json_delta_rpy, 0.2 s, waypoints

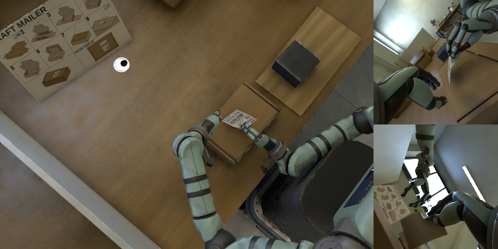R 441 44 148, 96 -13 -25, 28 23 93, 0, tips 12 38 103, 19 40 104, 5 43 104. L 526 105 144, 5 -21 -98, -7 97 -21, 27, tips 13 -20 104, 17 -59 105, 4 -59 105. Base. Camera 417 378 1422, 13 -17 -98, -77 -64 0

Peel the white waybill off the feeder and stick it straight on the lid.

{"right": {"position": {"x": -0.1, "y": -1.9, "z": -0.2}, "grip": 0.01, "thumb": {"thumb_x": 10.0, "thumb_y": 21.0, "thumb_z": -11.0}, "index": {"index_x": -2.4, "index_y": -13.5, "index_z": -7.7}, "middle": {"middle_x": -1.0, "middle_y": -10.5, "middle_z": -5.9}}, "left": {"position": {"x": 0.7, "y": -1.2, "z": -0.2}, "thumb": {"thumb_x": -0.1, "thumb_y": 0.3, "thumb_z": 0.0}, "index": {"index_x": 0.0, "index_y": 0.5, "index_z": -0.5}, "middle": {"middle_x": 0.0, "middle_y": -0.4, "middle_z": -0.3}}}
